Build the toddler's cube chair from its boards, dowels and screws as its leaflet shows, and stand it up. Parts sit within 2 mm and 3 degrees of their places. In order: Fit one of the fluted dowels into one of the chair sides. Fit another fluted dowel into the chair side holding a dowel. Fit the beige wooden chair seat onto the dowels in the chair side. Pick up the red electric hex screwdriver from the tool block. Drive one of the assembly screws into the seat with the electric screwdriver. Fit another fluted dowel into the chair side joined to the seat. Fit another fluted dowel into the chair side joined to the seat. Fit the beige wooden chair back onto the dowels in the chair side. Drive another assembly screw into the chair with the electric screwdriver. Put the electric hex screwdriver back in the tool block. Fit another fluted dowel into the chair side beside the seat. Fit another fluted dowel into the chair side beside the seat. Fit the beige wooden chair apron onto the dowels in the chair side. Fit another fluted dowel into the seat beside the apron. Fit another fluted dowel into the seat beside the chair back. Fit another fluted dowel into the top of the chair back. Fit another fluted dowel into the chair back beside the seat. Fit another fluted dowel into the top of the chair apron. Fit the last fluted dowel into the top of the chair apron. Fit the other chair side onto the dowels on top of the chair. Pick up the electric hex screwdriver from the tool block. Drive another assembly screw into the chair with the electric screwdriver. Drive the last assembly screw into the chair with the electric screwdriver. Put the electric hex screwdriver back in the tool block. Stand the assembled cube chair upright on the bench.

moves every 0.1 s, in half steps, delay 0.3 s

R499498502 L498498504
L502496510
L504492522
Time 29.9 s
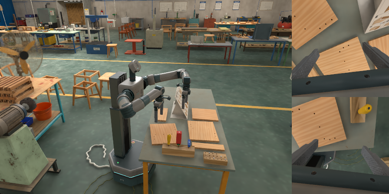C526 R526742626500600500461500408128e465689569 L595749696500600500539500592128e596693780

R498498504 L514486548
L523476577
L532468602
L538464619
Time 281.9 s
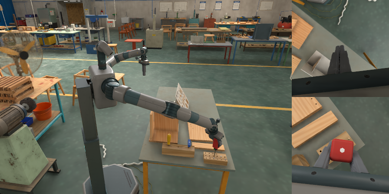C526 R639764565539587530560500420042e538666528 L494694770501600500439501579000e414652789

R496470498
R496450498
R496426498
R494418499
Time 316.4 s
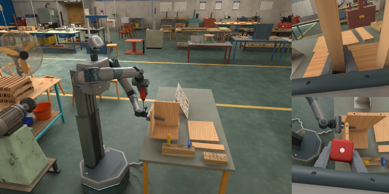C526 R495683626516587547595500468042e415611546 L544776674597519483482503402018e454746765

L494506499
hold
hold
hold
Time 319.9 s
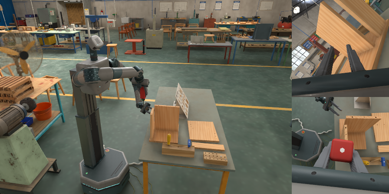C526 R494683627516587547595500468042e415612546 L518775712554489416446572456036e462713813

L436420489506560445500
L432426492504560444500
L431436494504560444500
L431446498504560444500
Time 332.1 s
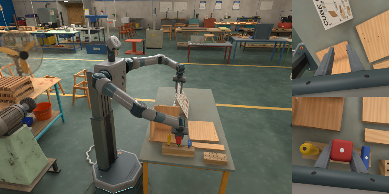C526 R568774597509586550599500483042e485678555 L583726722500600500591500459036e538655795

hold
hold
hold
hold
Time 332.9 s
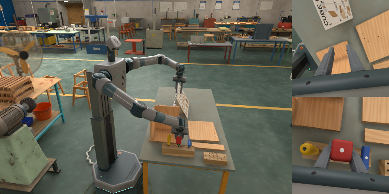C526 R568774597509586550599500483042e485678555 L583726722500600500591500459036e538655795

hold
hold
hold
hold
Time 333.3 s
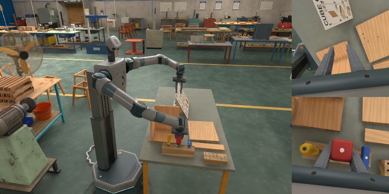C526 R568774597509586550599500483042e485678555 L583726722500600500591500459036e538655795

hold
hold
hold
hold
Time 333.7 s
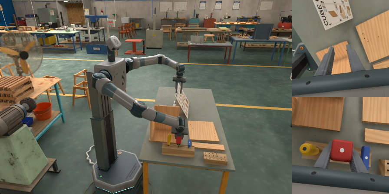C526 R568774597509586550599500483042e485678555 L583726722500600500591500459036e538655795

hold
hold
hold
hold
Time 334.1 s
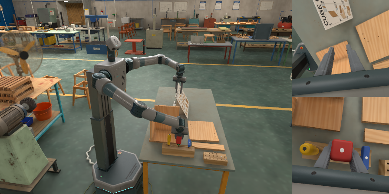C526 R568774597509586550599500483042e485678555 L583726722500600500591500459036e538655795

hold
hold
hold
hold
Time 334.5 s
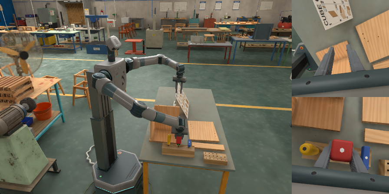C526 R568774597509586550599500483042e485678555 L583726722500600500591500459036e538655795

hold
hold
hold
hold
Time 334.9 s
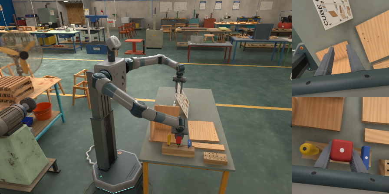C526 R568774597509586550599500483042e485678555 L583726722500600500591500459036e538655795

hold
hold
hold
hold
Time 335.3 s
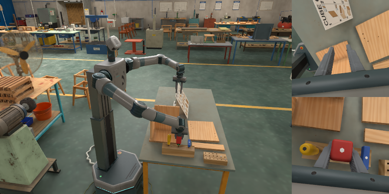C526 R568774597509586550599500483042e485678555 L583726722500600500591500459036e538655795

hold
hold
hold
hold
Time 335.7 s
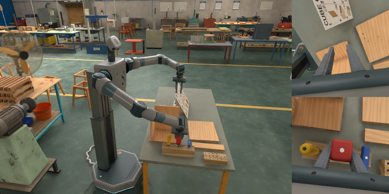C526 R568774597509586550599500483042e485678555 L583726722500600500591500459036e538655795

hold
hold
hold
hold
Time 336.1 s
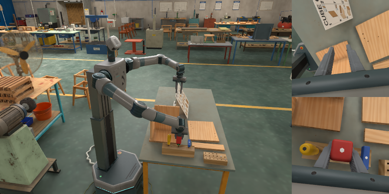C526 R568774597509586550598500483042e485678555 L583726722500600500591500459036e538655795

hold
hold
hold
hold
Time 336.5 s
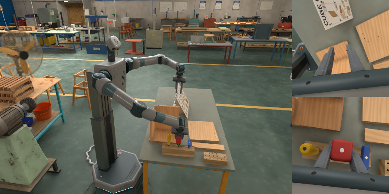C526 R568774597509586550598500483042e485678555 L583726722500600500591500459036e538655795

hold
hold
hold
hold
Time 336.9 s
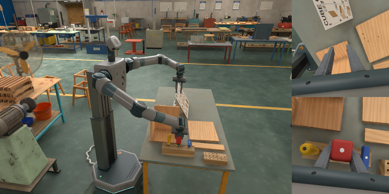C526 R568774597509586550599500483042e485678555 L583726722500600500591500459036e538655795

hold
hold
hold
hold
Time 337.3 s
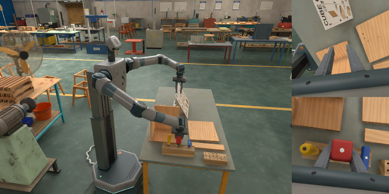C526 R568774597509586550599500483042e485678555 L583726722500600500591500459036e538655795

hold
hold
R496500500
R496498500501500498528
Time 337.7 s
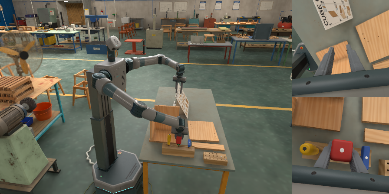C526 R568774597509586550598500483042e485678555 L583726722500600500591500459036e538655795

hold
hold
hold
R496494500
